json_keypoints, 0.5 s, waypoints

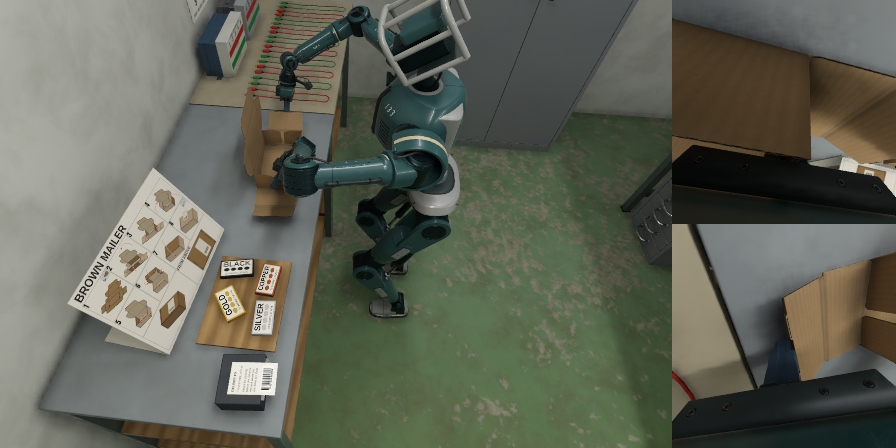R 509 -284 879, 8 35 -93, -8 93 35, 0. L 490 92 885, 55 4 -83, -8 100 0, 2. Base. Camera 186 1009 1965, 5 -58 -81, -100 -10 0
{"right": {"points": [499.6, -326.2, 990.5, 509.4, -293.3, 875.1, 507.9, -274.6, 882.0]}, "left": {"points": [423.1, 86.5, 985.0, 488.8, 102.8, 885.3, 490.5, 80.5, 885.3]}, "base": [0.0, 0.0, 0.000]}

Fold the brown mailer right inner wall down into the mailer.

{"right": {"points": [498.0, -309.6, 1004.7, 508.1, -279.2, 883.9, 503.1, -218.6, 919.1]}, "left": {"points": [423.6, 86.4, 979.5, 489.9, 102.3, 880.2, 491.5, 82.4, 880.1]}, "base": [-0.1, 0.1, 0.000]}
